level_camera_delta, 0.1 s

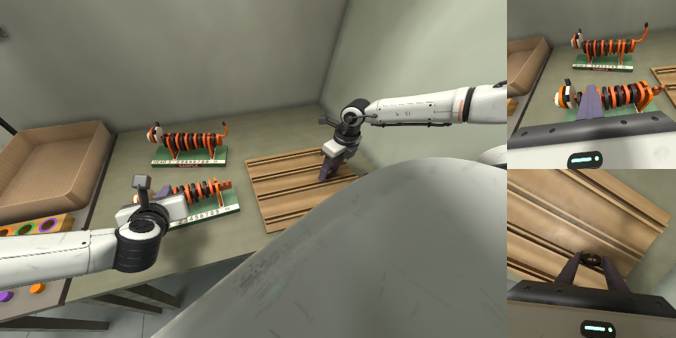R 277 547 447, 0 100 0, 83 0 55, 54. L -245 447 306, -25 56 79, 95 1 30, 0. Base. Head -38 49. Camera 587, 0 76 65, 100 0 0

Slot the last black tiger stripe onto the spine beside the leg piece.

R500500500499500500460 L500506499498500499500 B500500500
